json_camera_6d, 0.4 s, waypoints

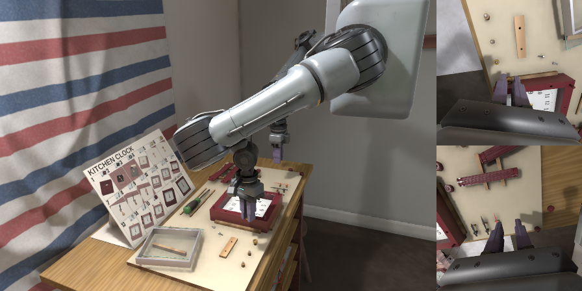R 252 56 1376, 6 93 37, 45 -36 82, 26. L 95 222 1042, 6 93 37, -71 -22 67, 15. Base. Camera 697, -6 -93 -37
{"right": {"position": [0.252, 0.056, 1.376], "rotation": [-0.892, -0.117, 0.436, 0.448, -0.359, 0.819], "gripper": 0.026}, "left": {"position": [0.095, 0.222, 1.042], "rotation": [-0.701, 0.308, -0.644, -0.711, -0.219, 0.669], "gripper": 0.015}, "base": [0.000, 0.000, 0.000]}

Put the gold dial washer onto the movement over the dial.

{"right": {"position": [0.252, 0.056, 1.377], "rotation": [-0.892, -0.117, 0.436, 0.448, -0.359, 0.819], "gripper": 0.026}, "left": {"position": [0.104, 0.181, 1.147], "rotation": [-0.500, 0.351, -0.792, -0.864, -0.135, 0.485], "gripper": 0.000}, "base": [0.000, 0.000, 0.000]}
